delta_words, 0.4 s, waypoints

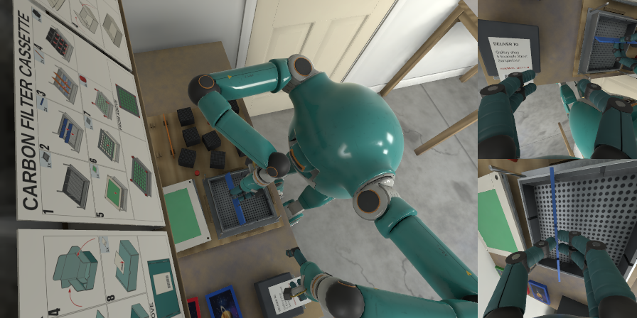R 102 931 282, -37 92 -12, 88 39 28, 0, tips 0 -9 145, 12 7 146, -12 7 146. L 245 818 44, -13 94 30, -28 -33 90, 67, tips 0 43 145, 12 -42 147, -12 -42 147. Base. Camera 1004, 10 91 41, 99 -11 0

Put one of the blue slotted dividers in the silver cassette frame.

R left 2 near 2 tipaway 3 tipright 9t500510495i500492496m500491496 L right 0 close 1t500500500i500500500m500500500 B500500500
